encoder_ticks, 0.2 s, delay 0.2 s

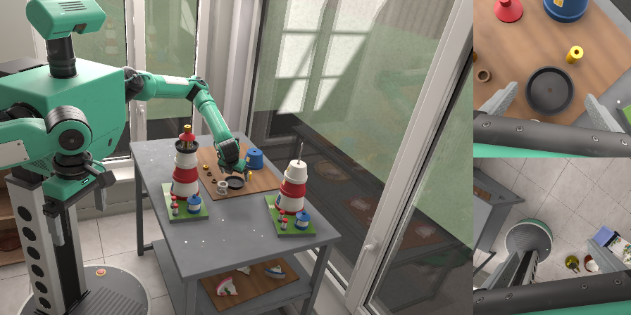R joints 142 73 -119 125 -67 99 -130, 413 -358 427, 0 0 -100, 0 -100 0, 110. L joints 44 72 -72 113 -136 92 132, 452 507 71, 3 50 -86, 100 -6 0, 108. Torso joints 711. Base. Camera 875 -804 945, -27 83 -50, 93 36 11
3659,2875,691,3468,1289,3171,570,110,2553,2866,1229,3333,499,3095,3553,108,711,0,0,2048

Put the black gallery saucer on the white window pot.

3659,2875,691,3468,1289,3171,571,110,2551,2868,1229,3332,501,3092,3553,108,711,0,0,2048
